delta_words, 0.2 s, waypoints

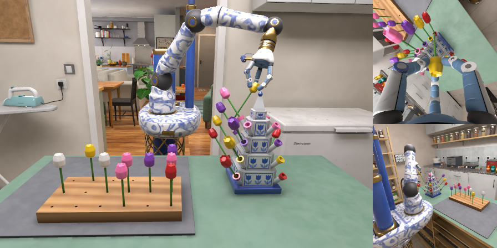R 270 114 920, -29 90 -32, 91 37 20, 26, tips 0 -20 146, 20 12 146, -18 11 147. Base. Camera 452, 0 28 96, 100 -1 0

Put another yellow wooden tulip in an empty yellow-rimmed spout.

R right 48 down 28 tipnear 6 ccw 8 close 15t500507497i489494495m509495496 B500500500
